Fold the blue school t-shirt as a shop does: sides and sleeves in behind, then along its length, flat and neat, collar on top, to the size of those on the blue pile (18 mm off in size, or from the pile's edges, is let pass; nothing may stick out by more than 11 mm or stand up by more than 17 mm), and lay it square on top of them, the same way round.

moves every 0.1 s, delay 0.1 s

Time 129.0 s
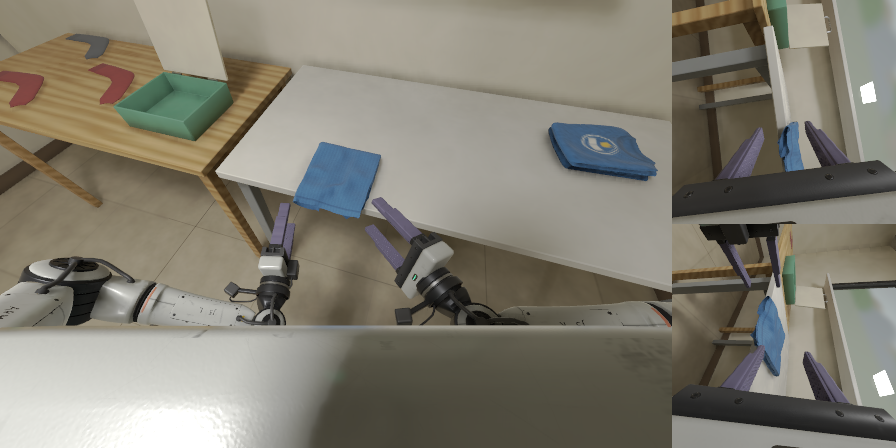C558 R520605320453514587507402519071e622571256 L470623333503504600501400504076e403584271 E500558

R493519505504506498500e479523509 L507500503500498500500
R492519505504506498500e478522508 L507500503501498500500
R491518505504507498500e477523505 L507500503501498500500
R491516504503507498500 L507500503501498500500
R491514505503506497500 L507500503501498500500
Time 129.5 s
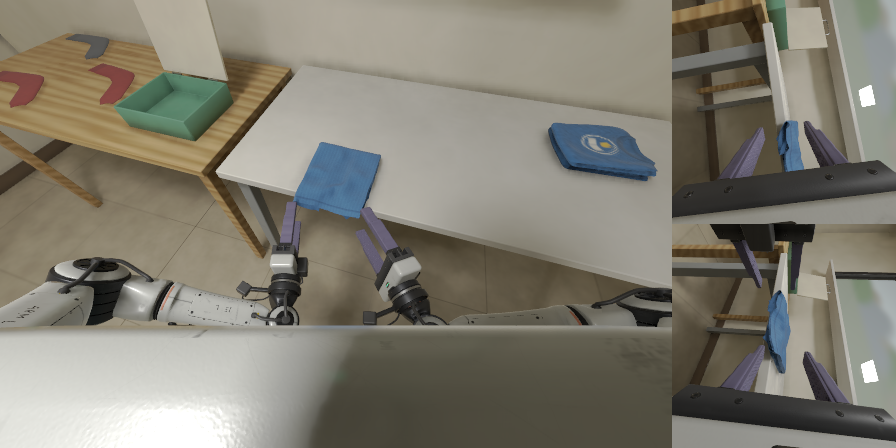C558 R516615322464509593505401511071e612582259 L474623334499503600501400503073e407586272 E500558

R491513506504506497500 L507500503501498500500
R491512506504506498500 L507500503501498499500
R490510505503506498500 L506500502500498499497
R491508505503506498500 L506500502500498500500
R492506506502505498500 L505500502
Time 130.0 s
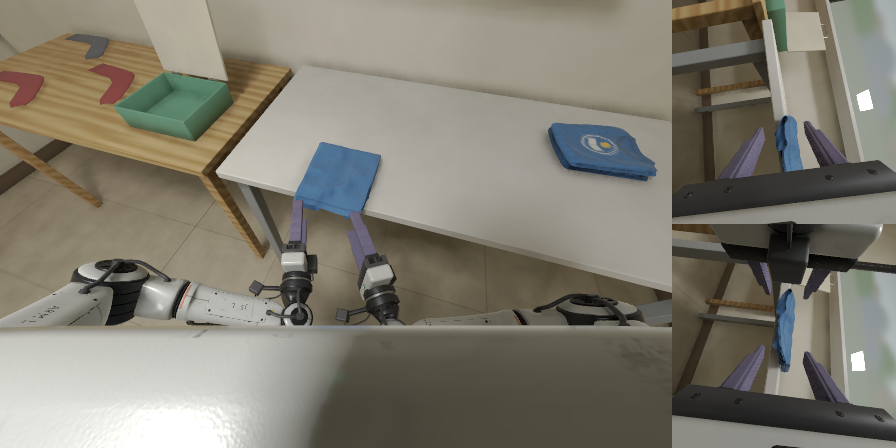C558 R510622326477502597502400503071e596594260 L478623336495501600500400501073e414589273 E500558

R493505505502504499500 L505500502501499500500
R494503503502503499500 L504500502
L502500501500499500500
R499500501
hold
